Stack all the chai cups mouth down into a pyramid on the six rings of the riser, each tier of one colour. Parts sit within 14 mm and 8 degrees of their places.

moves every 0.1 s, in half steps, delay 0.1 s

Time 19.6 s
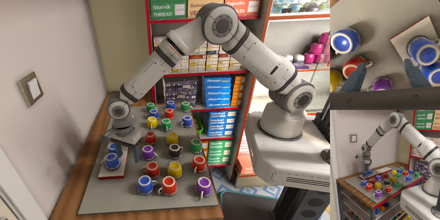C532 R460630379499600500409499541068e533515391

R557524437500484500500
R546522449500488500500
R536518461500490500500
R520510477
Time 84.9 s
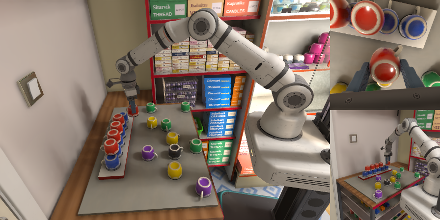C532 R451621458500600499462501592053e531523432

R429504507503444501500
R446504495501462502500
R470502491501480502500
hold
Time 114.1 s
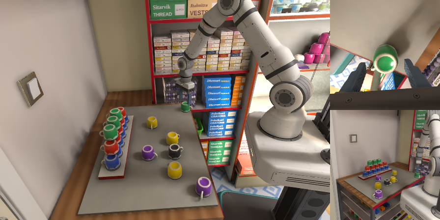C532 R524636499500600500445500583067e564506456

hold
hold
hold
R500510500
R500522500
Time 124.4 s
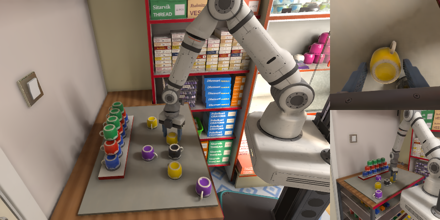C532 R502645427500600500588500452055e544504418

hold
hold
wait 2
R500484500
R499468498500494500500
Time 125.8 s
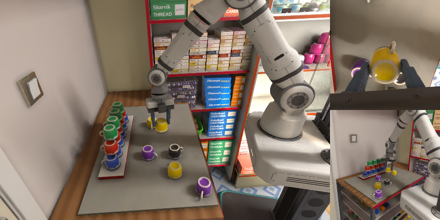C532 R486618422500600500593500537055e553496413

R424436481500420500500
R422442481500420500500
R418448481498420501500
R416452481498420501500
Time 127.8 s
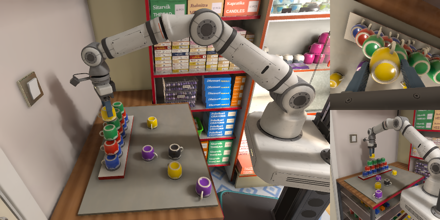C532 R438598412500600500451500587055e528521408

R500526500
R500518500
R500512500500502500510
R500506500500502500509
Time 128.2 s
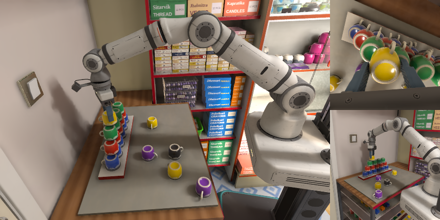C532 R437602412500600500451500587055e527522409

hold
hold
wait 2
R501476502
R504454501
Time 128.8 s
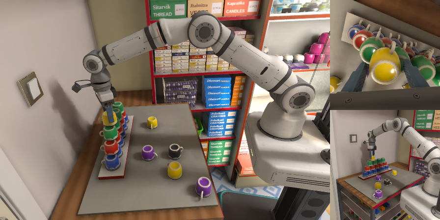C532 R437602413500600500451500587064e527522409

R520442502500504500500
R542454499500510500504
R568472488500516500500
R590492472500518500500
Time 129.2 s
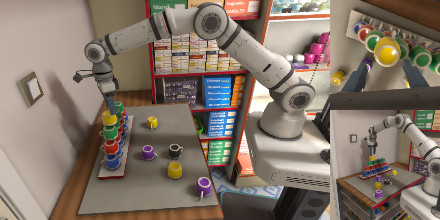C532 R445593412500600500457500590068e535512408

R602514458500518500500
R603532449500518500500
R599546444500520500500
R593556444499522498500
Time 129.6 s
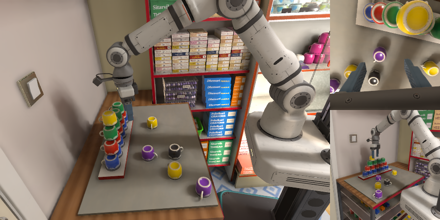C532 R465598403499600500469500595068e548499404

R589564445499522498500
R586572446499522498500
R582576448500524500500
R580578448500526500500
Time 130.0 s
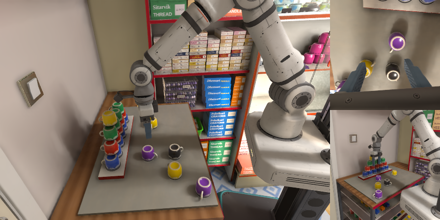C532 R482612392500600500484500599068e553496399

R575578452500526500500
R570576456499526498500
R561570461499524498500
R552564466500522500500
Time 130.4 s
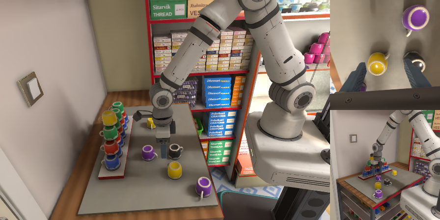C532 R496628383500600500502500600068e552497394

R542550474498518501500
R532538481498514501500
R518522490500508500500
hold
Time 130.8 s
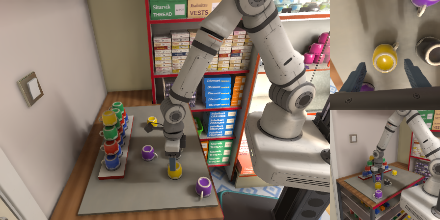C532 R502636379500600500512500599068e551499391

hold
hold
hold
hold
R500510500
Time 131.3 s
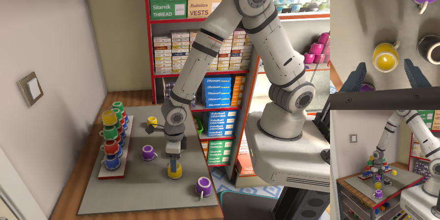C532 R502636379500600500513500599068e550499390

R501524502500502500500
R501536502
R503540501
R502532499
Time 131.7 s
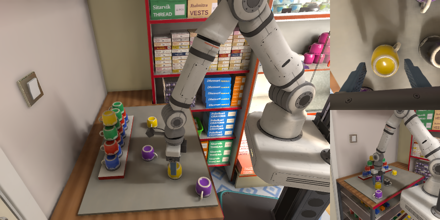C532 R502642379500600500513500599068e546503389

R502520499
R498508501
R500502500
hold
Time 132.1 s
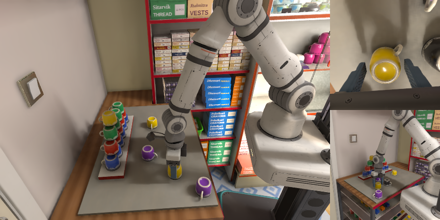C532 R502645379500600500513500599068e544504389

R502500499500500500476
R500500500
hold
hold
hold
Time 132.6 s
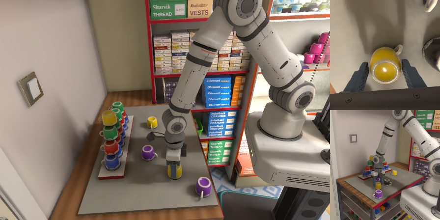C532 R502645379500600500513500599054e544504389

hold
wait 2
R500480500
R497460503
R483440520500494500500
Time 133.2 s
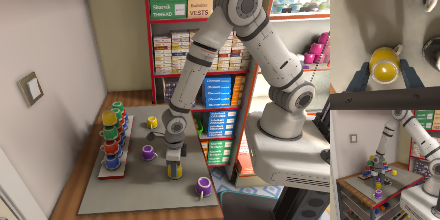C532 R502643379500600500513500599053e546502390

R467432540500488500500
R450426559500480500500
R441424570500476500500
R437426576500472500500
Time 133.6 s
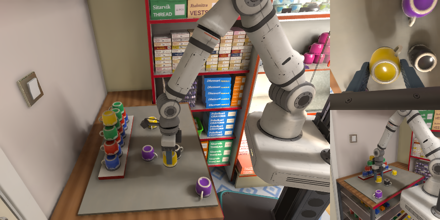C532 R497631386500600500506500600053e551498395

R433430577500470500500
R431434578500466500500
R429436578500464500500
R426440577500464500500
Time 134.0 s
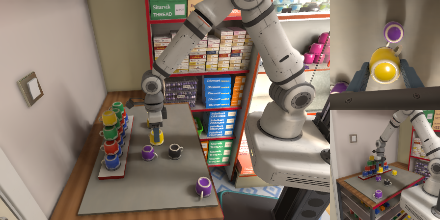C532 R484617401500600499485501599053e552496403

R422444576503462501500
R417448574503462501500
R412450571500462500500
R406456565500464500500
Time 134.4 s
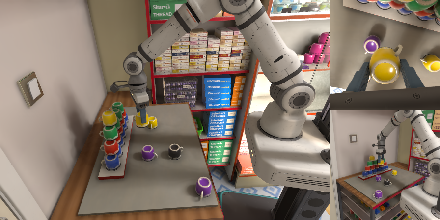C532 R466604418500600500457500590053e545502411

R401464558501464502500
R401474545501464502500
R407480531501466502500
R424490512501472502500
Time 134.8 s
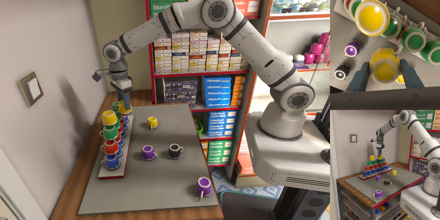C532 R447597429500600500436500577053e533515416

R444494497501478502500
R470496491
R488496496500494500500
hold
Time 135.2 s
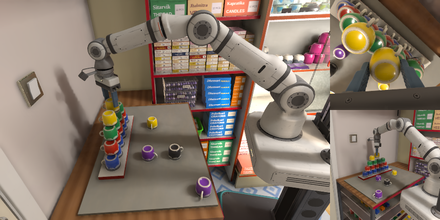C532 R437596429500600500427500568053e528522416

hold
R502500499
R502506499
R502516499
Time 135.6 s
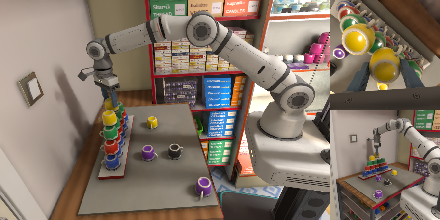C532 R437596429500600500426500567053e527523416

R500524500
R500528500
R500524500
R500516500
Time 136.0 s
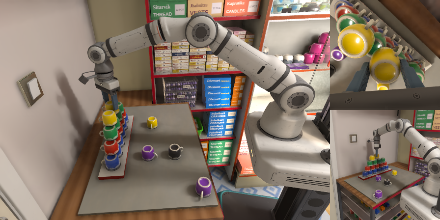C532 R437600429500600500426500567053e527524416

R500508500501500502511
hold
hold
hold
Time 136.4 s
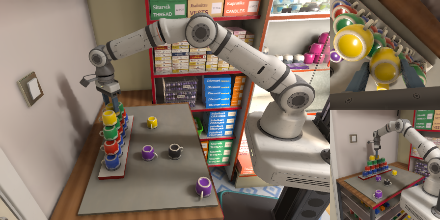C532 R437603429499600500426499567059e527524416

hold
hold
R500482500
R503464501
R510454511500502500500
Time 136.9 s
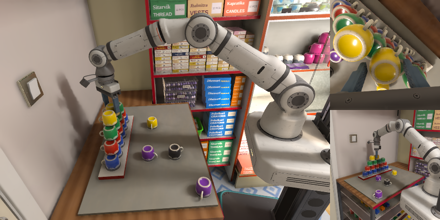C532 R437602429500600500426500567064e527524416

R522462522500504500504
R535482537
R546504544500504500500
R559530550500504500500
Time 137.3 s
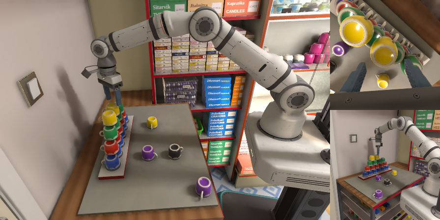C532 R441595433499600500427499569068e531518418

R566550552499506498500
R573568554499508498500
R573576554500510500500
R573582554500512500500
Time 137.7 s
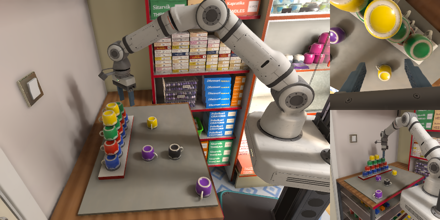C532 R453604443500600500430500572068e537512423

R568582553500512500500
R561582550500512500500
R555578545500512500500
R546570537500512500500
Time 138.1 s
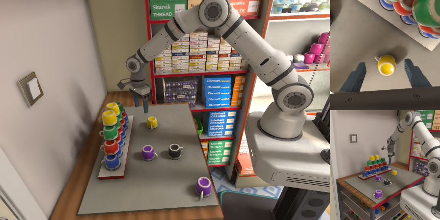C532 R466621453499600500436500577068e540511429

R538562532502510499500
R529550524502508499500
R520538517500506500500
R511520509
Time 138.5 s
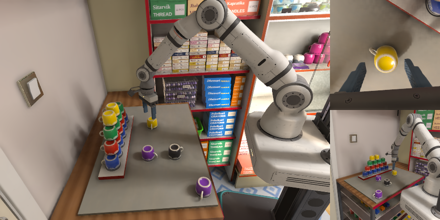C532 R474634460500600500442500581068e539514434

hold
hold
hold
R500510500
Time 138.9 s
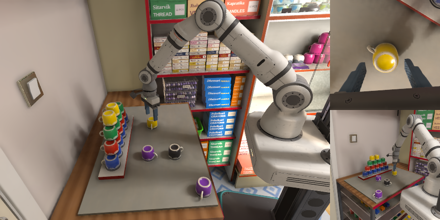C532 R476636461499600500443500582068e539515435

R500522500
R500534500
R498538501
R500530500
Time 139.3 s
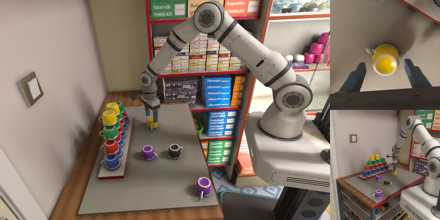C532 R476641461500600500443500582068e536518436

R500520500
R500508500
hold
hold
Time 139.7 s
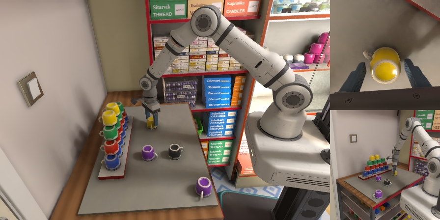C532 R475645461499600500443500582068e535520436

R500500500502500499476
hold
hold
hold
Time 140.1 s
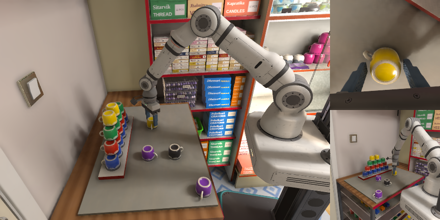C532 R475645461500600501443499582055e535520436

hold
hold
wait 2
R500480500
R499458498500502500500
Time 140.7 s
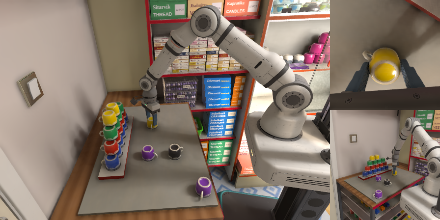C532 R475644461500600501443499582054e535519436

R492432494500518500500
R481418487500538500500
R467404482500556500500
R458398476500566500500
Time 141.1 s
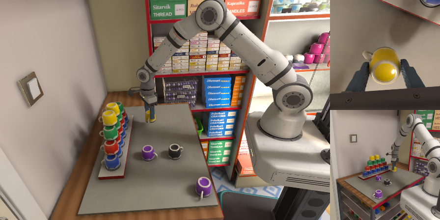C532 R473631460500600501458499591054e539514434

R453396473498574501500
R446398471498578501500
R437404470500580500500
R431412470500580500500
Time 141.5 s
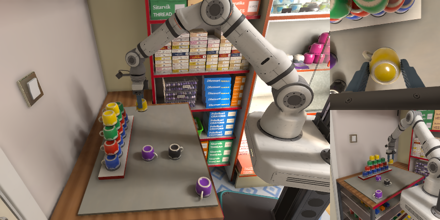C532 R463611454500600500507500600054e541509429

R425428472500578500500
R422444475500576500500
R420466476500568500500
R423482477500558500500
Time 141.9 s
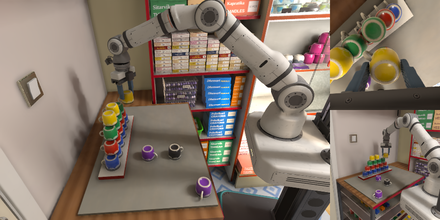C532 R448597449500600500557499582054e536514425

R435496481500546500500
R451502485501532502500
R473504490501518502500
hold
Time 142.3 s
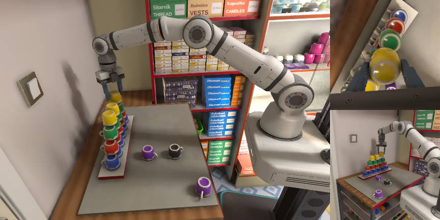C532 R436596445500600501579500562054e526527424

R500498500
hold
hold
R500510500
R500522500
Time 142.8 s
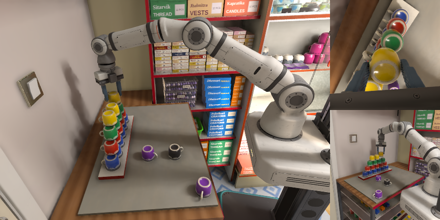C532 R436596445500600501579500561054e526528424

R502530499
R502526499
R502518499
R500512500498500501510
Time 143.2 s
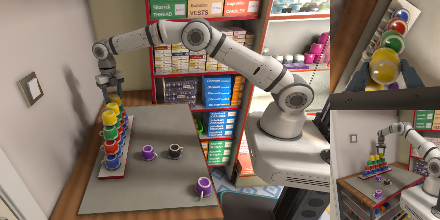C532 R436602445500600501579500561054e525529424

hold
hold
hold
hold
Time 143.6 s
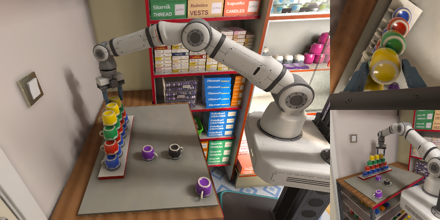C532 R436603445500600500579500561065e525529425

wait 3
R500478500
R502454499500498500500
R509442495500494500500
R521448487500488500503
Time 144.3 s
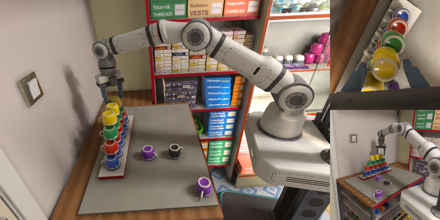C532 R436597445500600500578500562064e526527424

R541462470500478500500
R561478450500468500500
R579494434500462500500
R589506426500460500500
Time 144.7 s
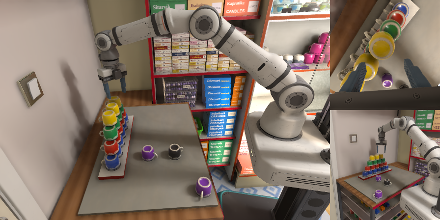C532 R445591438500600500567500574067e536512419

R593516423500458500500
R593524423500458500500
R592530421499458498500
R590536422499458498500
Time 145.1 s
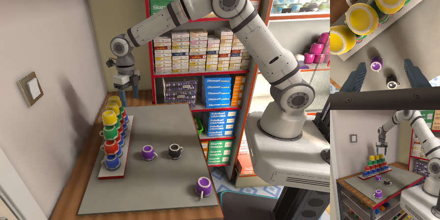C532 R463595423499600500543500590067e549499412

R588538422499458498500
R586542423500458500500
R586544421500458500500
R584546422499458498500
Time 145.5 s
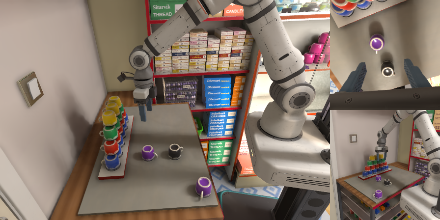C532 R481603407499600500515500599067e559492405

R581548421499458498500
R579550421499458498500
R579552421500458500500
R577552422500458500500
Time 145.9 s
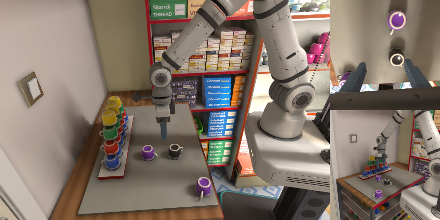C532 R495612393500600500489500599067e562490400

R577554422500458500500
R575554422497458499500
R574554423497458499500
R571552428498460501500
